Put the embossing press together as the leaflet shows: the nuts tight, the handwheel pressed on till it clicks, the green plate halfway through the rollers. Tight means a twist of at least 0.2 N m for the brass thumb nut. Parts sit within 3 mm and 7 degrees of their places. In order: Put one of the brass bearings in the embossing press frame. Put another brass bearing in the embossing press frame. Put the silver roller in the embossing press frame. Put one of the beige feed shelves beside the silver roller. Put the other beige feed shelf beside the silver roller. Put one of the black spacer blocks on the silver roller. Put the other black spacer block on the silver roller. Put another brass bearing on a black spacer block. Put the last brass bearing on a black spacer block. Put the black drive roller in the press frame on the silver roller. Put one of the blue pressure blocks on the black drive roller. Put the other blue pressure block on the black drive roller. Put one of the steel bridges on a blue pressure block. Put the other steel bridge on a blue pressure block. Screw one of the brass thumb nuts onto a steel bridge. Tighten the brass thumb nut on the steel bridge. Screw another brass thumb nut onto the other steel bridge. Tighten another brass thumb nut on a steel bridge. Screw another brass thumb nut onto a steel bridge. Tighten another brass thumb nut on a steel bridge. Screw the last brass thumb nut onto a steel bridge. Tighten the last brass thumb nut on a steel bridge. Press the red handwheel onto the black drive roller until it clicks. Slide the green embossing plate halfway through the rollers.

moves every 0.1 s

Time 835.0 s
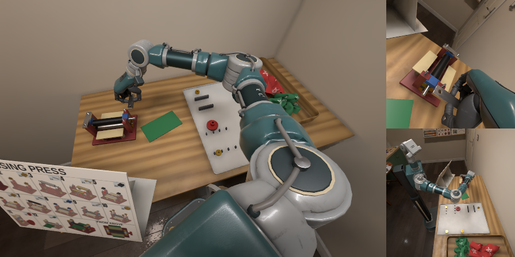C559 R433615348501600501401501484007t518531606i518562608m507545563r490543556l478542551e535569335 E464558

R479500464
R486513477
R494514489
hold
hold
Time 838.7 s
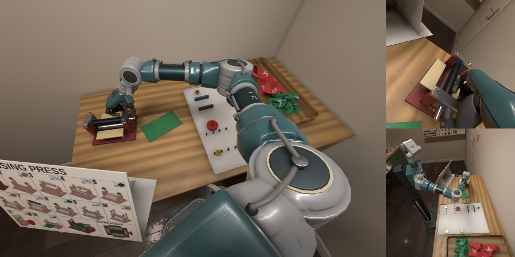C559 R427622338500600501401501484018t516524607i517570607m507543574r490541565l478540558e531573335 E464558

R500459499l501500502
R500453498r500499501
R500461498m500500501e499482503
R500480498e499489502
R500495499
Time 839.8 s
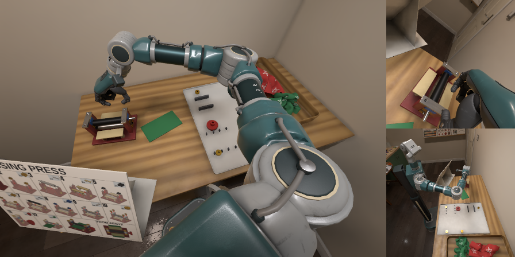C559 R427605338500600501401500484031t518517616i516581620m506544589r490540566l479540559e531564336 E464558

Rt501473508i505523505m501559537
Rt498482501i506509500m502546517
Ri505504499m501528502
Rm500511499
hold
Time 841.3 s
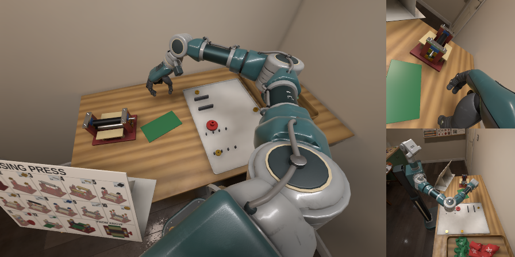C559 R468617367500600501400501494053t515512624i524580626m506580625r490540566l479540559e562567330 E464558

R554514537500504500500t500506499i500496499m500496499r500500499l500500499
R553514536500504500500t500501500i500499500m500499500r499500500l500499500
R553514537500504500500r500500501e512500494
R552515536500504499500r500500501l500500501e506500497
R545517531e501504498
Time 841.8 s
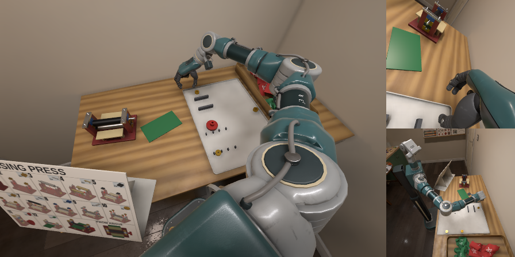C559 R496624387500600500400500502050t515514624i524579625m506579625r490540566l479539559e570567326 E464558

R534520523500502500500e496507501
R521516514
R509508505
hold
hold
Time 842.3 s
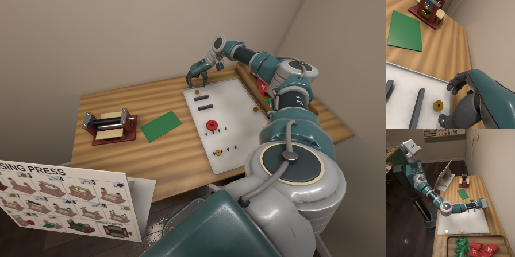C559 R506631393500600500400500503050t515514624i524579626m506579625r490540566l479539560e569569326 E464558

hold
R500509499501500499500t500505500i500495500m500495500
R500518499
R500523499500500499500t500505500i500495500m500495500
R500520499t500505500i500494500m500495500
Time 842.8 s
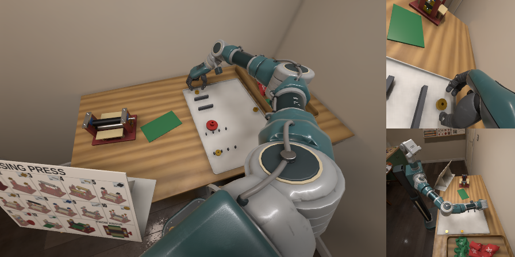C559 R506637394502600500400502503041t515518625i524574626m506574625r490540566l479539560e568571326 E464558

R500515498t500504500i500494500m500495500
R500509498t500504500i500494500m500495500
R500504498t500504500i500494500m500495500
Rt500505500i500494500m500495500
Rt500505500i500494500m500495500
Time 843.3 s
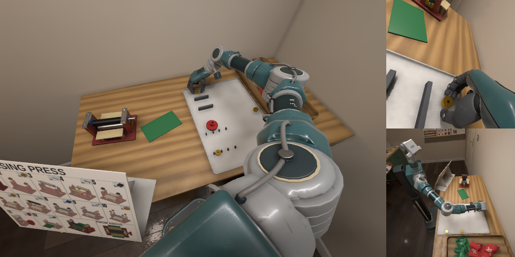C559 R506642393502600500400502503026t515525625i524565626m506566626r490540566l479539560e567573326 E464558

Rt500505500i500494500m500495500
Rt500505500i500494500m500495500
Rt500500499i500499500m500494500
Rt500506499i499496499m500498499r500500499
R500500499t501513496i498494497m500496497r500500497l500500498
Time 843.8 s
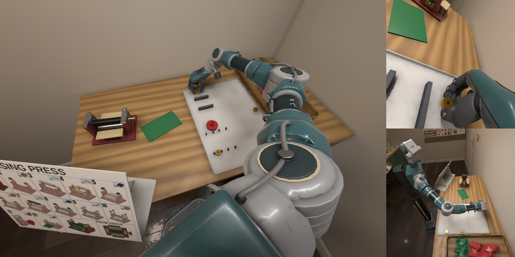C559 R507642393502600500400502503020t515526625i524560626m506561626r490540566l479539560e567573326 E464558

Rt502519495i498492497m500495496l501500497
R498497498t501514497i499494498m500495498r500500497
R493486495500499500500t501513497i499493498r500500497l501501497
R486474491500497500500m500494498r500500497
R471469484501495500500t502513496r500500497l500500498
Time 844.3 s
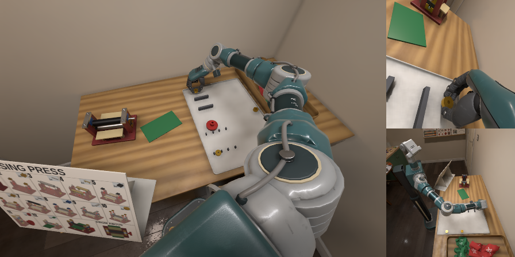C559 R504637392502600500400502501018t515528624i524560626m506562626r490540561l479540556e567572326 E464558

R458472478500492500500t502514496i499492497r500500497l500500498e489493507
R451474474500490500500m499493497l500500498e483493510
R450474474500489500500r500501497l500501498
R451474474500488500500t502515496l500501498
R451474474500487500500m500493497
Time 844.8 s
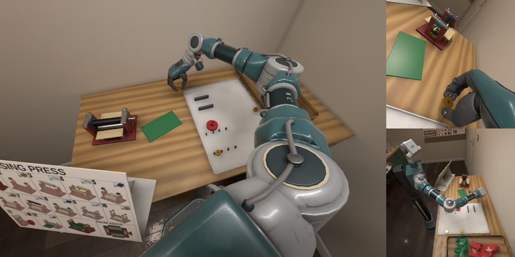C559 R480624381502600501401502484017t515529624i525560625m506562625r490541557l478541552e560569330 E464558

R451474474500487500500r500501499l500501499
R451474474500487500500t502516496i498492498l500501499
R451474474500487500500e462492510
R451474474500488500500t502516495i498491497m500492496r499501499e461491508
R451475474500489500500t502517495e459491506
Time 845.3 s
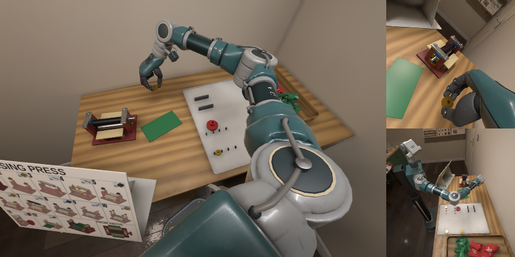C559 R454610369502600501408502462017t515529624i524560626m506562625r490542556l478542551e542566335 E464558

R451477474500490500500r499502499e456492504
R455484477500492500500m499492497e460494501
R463492480500494500500
R479498488
R492499495
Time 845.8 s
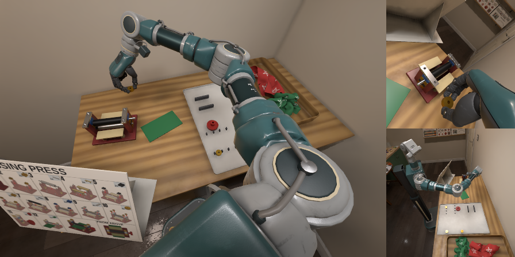C559 R435604359502600501413502450017t515529624i524560626m506561625r489543556l478542551e525563336 E464558

R500499499500500501500
hold
hold
B500501500
B499509503
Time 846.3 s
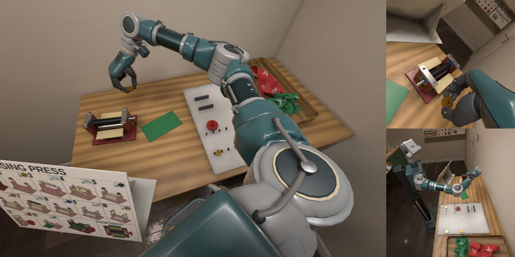C559 R434604359501600501413501450017t515529624i524560626m506561625r489543556l478542551e524563336 E464558

B498524509
B496540516
B495552521
R497499496 B494556523
B494553521
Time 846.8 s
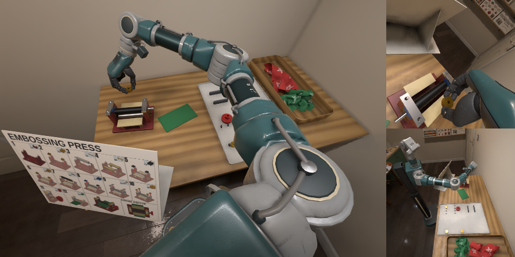C559 R433604358501600501413502450017t515529624i524560626m506561625r489543556l478542551e524563336 E464558

B495544518
B497529512
B499512505
hold
hold
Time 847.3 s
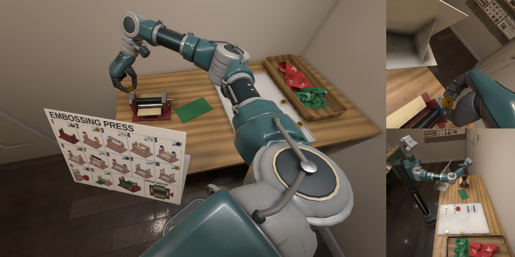C559 R435604359502600501413502450017t515529624i524560626m506561625r489543556l478542551e525563337 E464558

hold
hold
hold
hold
hold
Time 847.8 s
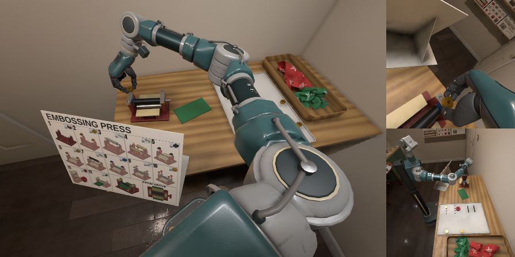C559 R434604359501600501413502450017t515529624i524560626m506561625r489543556l478542551e525563336 E464558

hold
hold
R499499498e499492501
Re501487501
Re500483502
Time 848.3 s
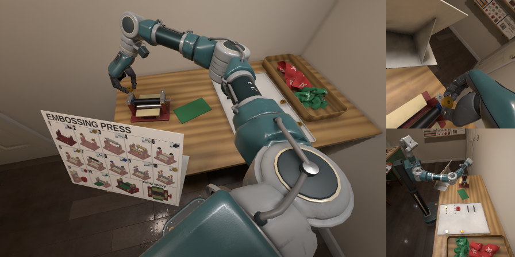C559 R434604359501600501413502450017t515529624i524560626m506561625r489543556l478542551e525561337 E464558

R500500498e502481501
Re500483501
hold
R500499498e498493501
hold
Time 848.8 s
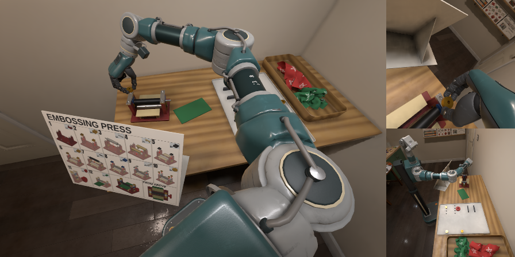C559 R434604359501600501413501450017t515529624i524560626m506561625r489543556l478542551e525553337 E464558

hold
hold
hold
R493509495500501500500
R486518491500502500500
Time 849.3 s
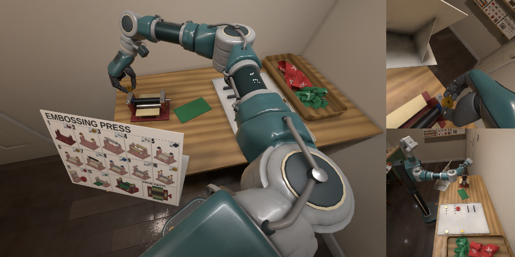C559 R433604359501600501413501451017t515529624i524560625m506561625r489543556l478542551e525552337 E464558

R482522489500502500500
R484517491500502501500
R491510494
hold
hold
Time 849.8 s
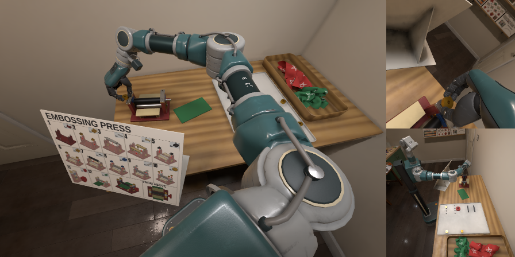C559 R427612356501600500412501453017t515529624i524560625m506561625r489543556l478542551e521556337 E464558

R501502499
R501505499500500499500
R501506499
R500505498
R500506498
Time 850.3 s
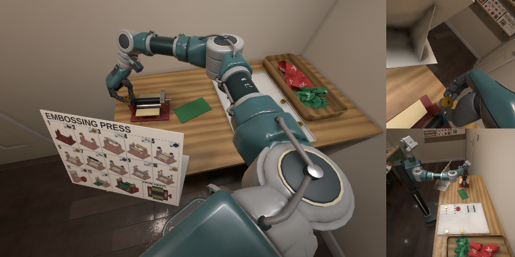C559 R428614356501600500412501453017t515529624i524560625m506561625r489543556l478542551e521558336 E464558

R500506498i498491497m500493498
R500504498
hold
R500501498
hold
Rt501514497i498493498m500495498
R500502499t500505499i499498499m500498499
R501503499t500499500i500501500m500501500
